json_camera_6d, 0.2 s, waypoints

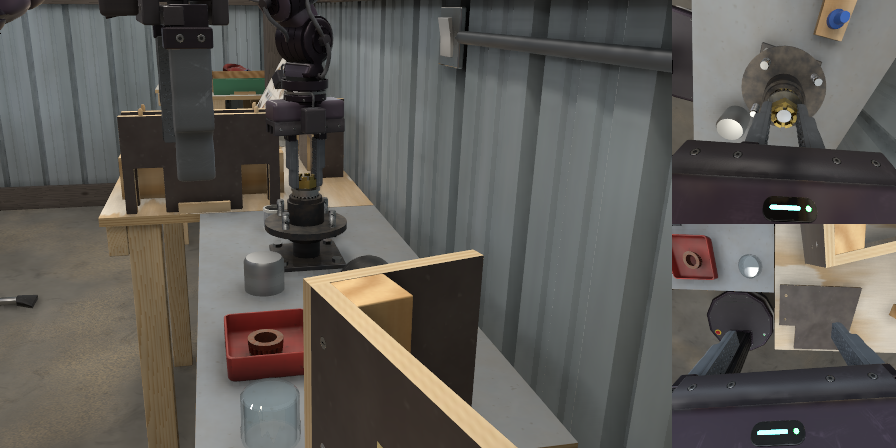R -99 -55 430, -1 95 31, 31 30 -90, 110. L -47 -70 1019, -1 95 31, 92 -11 37, 28. Base. Camera 382, 1 -95 -31
{"right": {"position": [-0.099, -0.055, 0.430], "rotation": [0.952, -0.086, 0.294, 0.306, 0.298, -0.904], "gripper": 0.110}, "left": {"position": [-0.047, -0.070, 1.019], "rotation": [-0.385, -0.288, 0.877, 0.923, -0.114, 0.368], "gripper": 0.028}, "base": [0.000, 0.000, 0.000]}

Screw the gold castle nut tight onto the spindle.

{"right": {"position": [-0.099, -0.055, 0.430], "rotation": [0.952, -0.086, 0.294, 0.306, 0.298, -0.904], "gripper": 0.110}, "left": {"position": [-0.047, -0.071, 1.019], "rotation": [0.076, -0.308, 0.948, 0.997, 0.030, -0.070], "gripper": 0.039}, "base": [0.000, 0.000, 0.000]}
